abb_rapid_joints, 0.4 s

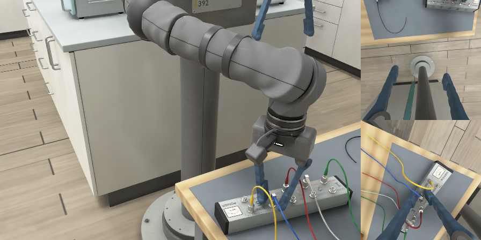R joints 87 20 -95 44 -119 100 51, 710 -225 56, 1 0 -100, -84 -55 -1, 20. L joints 113 19 -92 106 -102 109 -142, 416 2 262, 0 0 -100, -24 -97 0, 124. Camera 1103 -607 546, -77 37 -52, 43 90 -1
T_ROB_R: MoveAbsJ [86.8,19.7,-94.9,44.3,-118.7,100.2,50.6], vmax, fine, tool0;
T_ROB_R: g_MoveTo 20.3;
T_ROB_L: MoveAbsJ [113.1,19.3,-91.9,106.5,-102.3,108.6,-142.0], vmax, fine, tool0;
T_ROB_L: g_MoveTo 124.0;

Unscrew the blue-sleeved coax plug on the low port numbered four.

T_ROB_R: MoveAbsJ [86.8,19.7,-95.1,44.2,-118.5,100.1,48.1], vmax, fine, tool0;
T_ROB_R: g_MoveTo 0.0;
